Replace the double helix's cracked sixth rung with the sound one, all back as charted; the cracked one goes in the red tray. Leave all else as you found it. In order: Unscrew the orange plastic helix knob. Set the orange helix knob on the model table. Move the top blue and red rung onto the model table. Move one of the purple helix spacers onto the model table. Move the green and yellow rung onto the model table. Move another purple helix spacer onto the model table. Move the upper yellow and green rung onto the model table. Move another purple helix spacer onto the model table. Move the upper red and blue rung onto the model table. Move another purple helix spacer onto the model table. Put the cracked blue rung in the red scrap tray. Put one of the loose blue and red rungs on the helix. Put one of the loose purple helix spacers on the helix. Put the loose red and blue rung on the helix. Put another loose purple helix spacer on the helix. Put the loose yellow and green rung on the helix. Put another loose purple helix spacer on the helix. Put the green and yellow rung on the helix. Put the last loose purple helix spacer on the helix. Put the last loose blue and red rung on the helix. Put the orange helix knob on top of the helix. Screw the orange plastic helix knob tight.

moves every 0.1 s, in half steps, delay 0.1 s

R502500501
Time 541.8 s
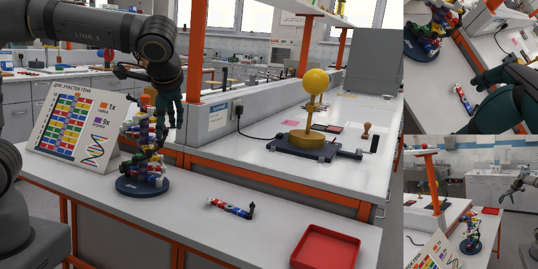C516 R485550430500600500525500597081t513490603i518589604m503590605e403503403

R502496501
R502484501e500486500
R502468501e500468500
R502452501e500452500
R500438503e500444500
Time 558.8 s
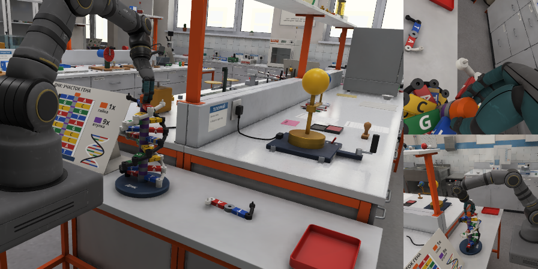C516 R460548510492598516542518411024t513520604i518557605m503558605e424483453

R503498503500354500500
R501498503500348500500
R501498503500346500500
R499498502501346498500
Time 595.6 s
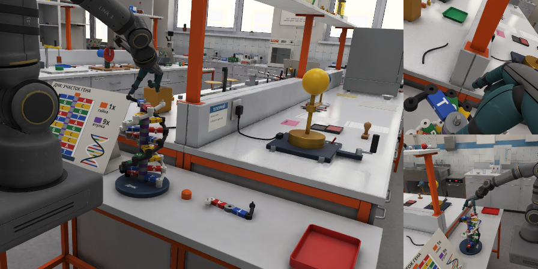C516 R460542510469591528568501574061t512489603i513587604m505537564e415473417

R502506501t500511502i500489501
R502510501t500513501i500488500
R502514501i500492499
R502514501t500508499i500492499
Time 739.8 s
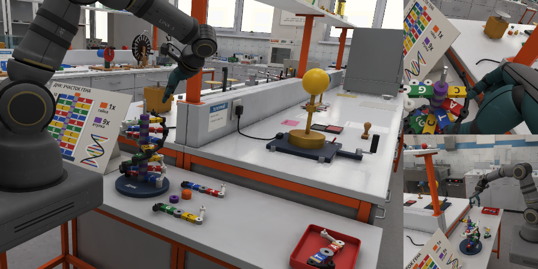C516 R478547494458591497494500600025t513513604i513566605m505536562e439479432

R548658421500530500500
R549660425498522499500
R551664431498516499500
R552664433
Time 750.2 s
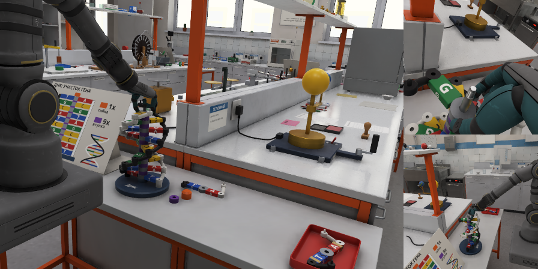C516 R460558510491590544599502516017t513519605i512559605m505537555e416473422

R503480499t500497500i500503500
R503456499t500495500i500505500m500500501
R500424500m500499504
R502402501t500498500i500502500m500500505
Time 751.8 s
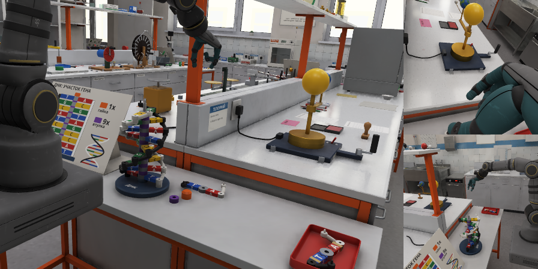C516 R505518498483590541594503533024t513514605i513564605m505537562e422473424

R586550494502478496500
R549594509502480496500
R509628519502480496500
R483650523501478498500
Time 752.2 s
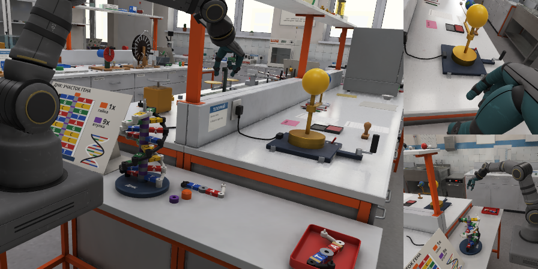C516 R518526497480590538590501544024t513514605i513564605m505537562e432478436

R464662521501470498500
R457666514500460500500
R453666503498446499500e554534531
R450666493498432499500e570548535
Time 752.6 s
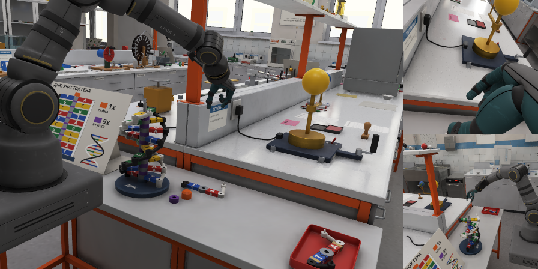C516 R513551500474590535581501559024t513514605i513564605m505537562e437480439

R448664484501416498500e585564536
R447662476503404499500e595582533
R446658469503396499500
R445656467503394499500
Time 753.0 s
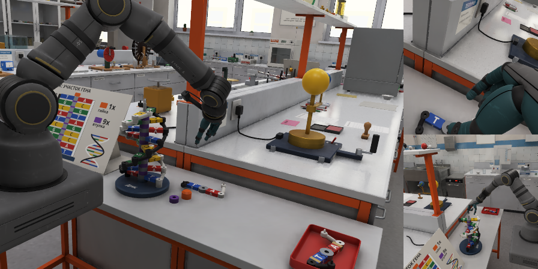C516 R505577497462591519547501588024t513514605i513564605m505537562e449489445

R447648468502398501500
R449636471502408501500
R458610477502426501500
R469582482500444500500
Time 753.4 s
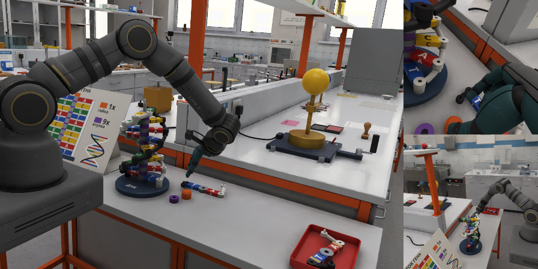C516 R496600492458590498495500600024t513514605i513564605m505537562e462506450

R481548489500466500500
R492524494
hold
hold
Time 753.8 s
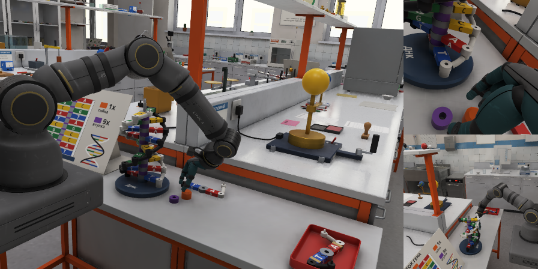C516 R493608490459590490476500597024t513514605i513564605m505537562e466515452

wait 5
R498498499
hold
hold
hold
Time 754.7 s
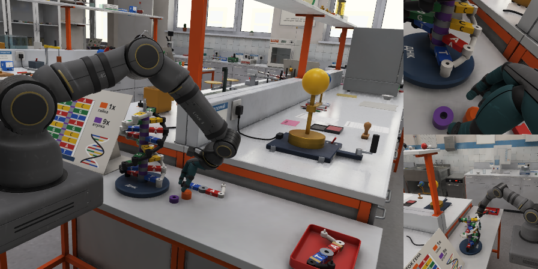C516 R493608489459590490476500597024t513514605i513564605m505537562e466515452

R490514498
R478528495
R472540494
R474544495
R482542496
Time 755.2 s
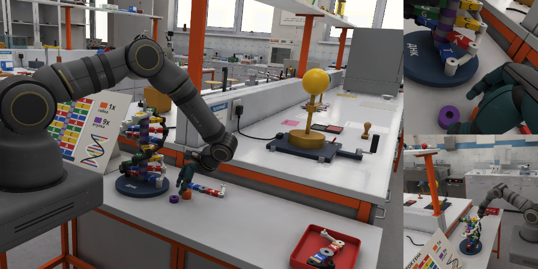C516 R490612489459590490476500597024t513514605i513564605m505537562e466516452

R488538497t500503500i500497500e501522512
R494526499t500505500i500495500e500516509
R496516500t500505500
Rt500505500i500495500
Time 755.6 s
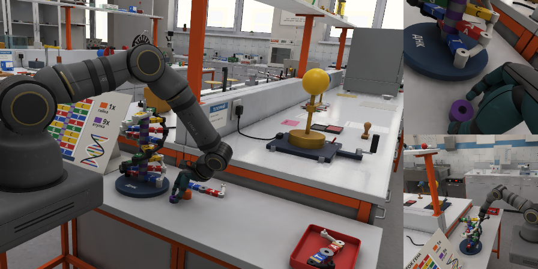C516 R488618488459590490475500597021t513516605i513562605m505537562e466519453

Rt500504500i500495500
Rt500504500i500495500
R500496500t500505500i500497500
R501478498t500505499i501495499
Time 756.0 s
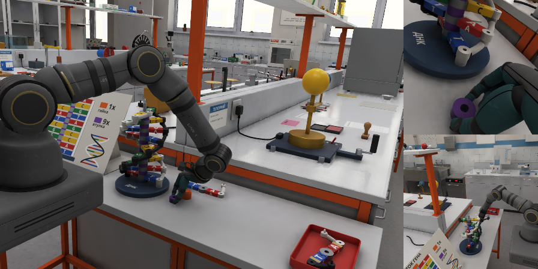C516 R488619489459590490476500597015t513520605i513558605m505537562e467519454

R501452498t501511497i502489497m500500497
R500412500t501516495i502483495
R500376500i502484495
R497348497500502500500t501516496i502483495m500500497
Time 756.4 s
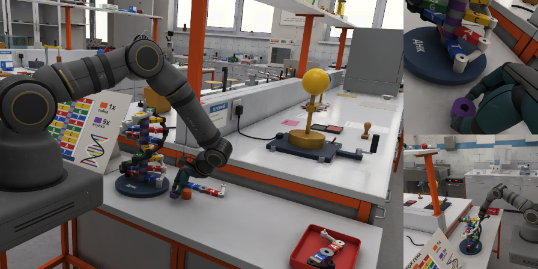C516 R488613488459591490476500597012t513522604i513557605m505537560e465515453

R494332493500504500500
R492326492500506500500m500500497e433398468
R491322496499508502500t502516495m500500497
R492322503499508502500
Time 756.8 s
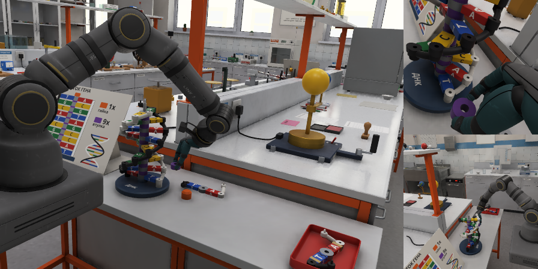C516 R487588488459591491477500597012t512522605i513556605m505537557e457498449

R494322515
R490328528499504502500m500500498
R483336543
R457364562499502502500
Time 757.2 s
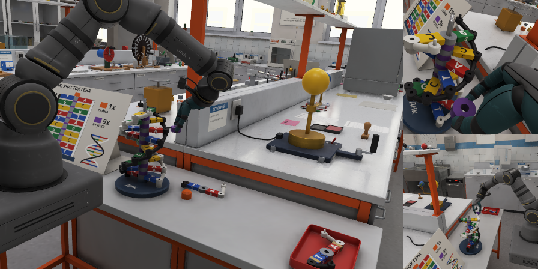C516 R486560489459591492481500598012t513522604i513556605m505537555e447487443

R431398581
R405440596m500501499
R397470599
R405490585
